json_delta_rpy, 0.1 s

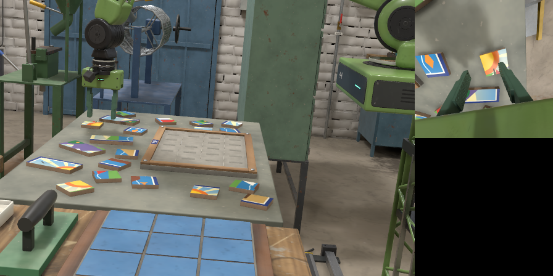R 832 -226 21, 0 0 -100, 100 -4 0, 59. Base. Camera 487 1457 391, 2 -97 -24, -100 -4 8

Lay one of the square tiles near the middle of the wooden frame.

{"arm": {"position": {"x": 6.4, "y": -0.1, "z": -1.1}, "rotation": {"roll": 0.0, "pitch": 0.0, "yaw": 0.3}}}
